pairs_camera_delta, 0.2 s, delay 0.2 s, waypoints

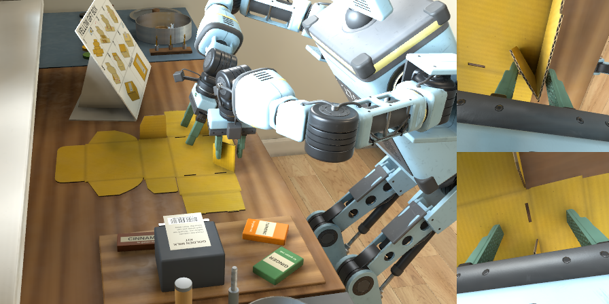R -110 -56 1775, -42 83 37, -18 -48 86, 99. L 2 1 1610, -7 77 64, 99 -5 16, 42. Base. Camera 823, 2 -88 -48

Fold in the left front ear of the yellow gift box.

R: position x=+0 y=+15 z=+8 rotation rx=+0.4 ry=+0.9 rz=-0.1 grip=+1 | L: position x=-6 y=+10 z=-22 rotation rx=-0.1 ry=+0.3 rz=+0.1 grip=+9 | base forward=+0 left=+0 turn_left=+0.0
